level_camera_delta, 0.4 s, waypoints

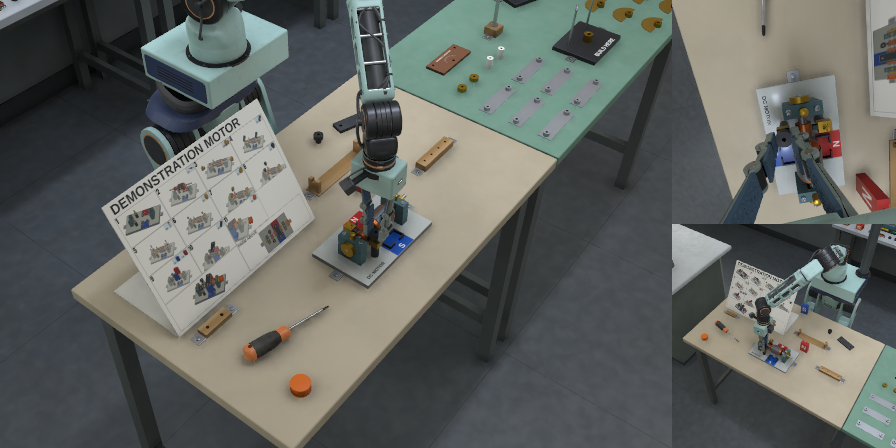R 84 1208 1200, 0 100 0, -84 0 55, 22. Base. Camera 1301, 0 71 71, 100 0 0

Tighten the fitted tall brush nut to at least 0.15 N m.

R501500501500540500478 B500500500
